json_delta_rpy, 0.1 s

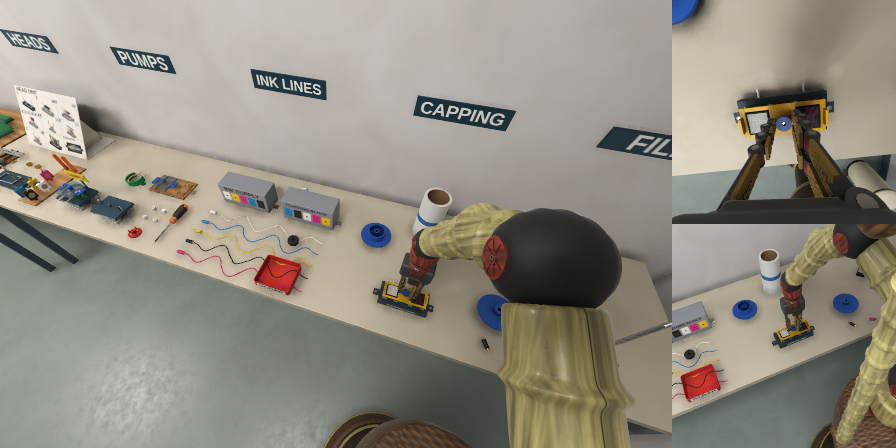R 503 234 78, 0 0 -100, 14 -99 0, 26. Base. Camera 42 236 934, 53 32 -78, 52 -86 0

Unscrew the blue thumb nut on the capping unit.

{"arm": {"rotation": {"roll": -0.1, "pitch": 0.0, "yaw": -10.5}, "grip": 0.27}}
